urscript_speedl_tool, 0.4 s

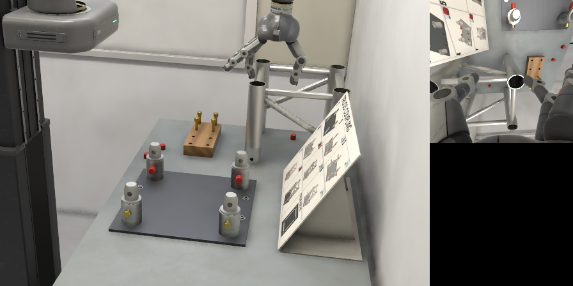R 181 483 1569, -4 100 5, -97 -5 22, 95, tips 0 -60 176, 30 125 157, 0 58 179, -30 125 157. Base. Camera 775, 2 41 91, 100 -4 0

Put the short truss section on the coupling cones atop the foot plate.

speedl(in_tool([-0.220, -0.094, -0.028, 0.04, 0.07, -0.09]), a=5)
rq_move(96)
set_thumb([0.000, 0.000, 0.000])
set_index([0.000, 0.000, 0.000])
set_middle([0.000, 0.000, 0.000])
set_ring([0.000, 0.000, 0.000])
set_base([0.000, 0.000, 0.000])
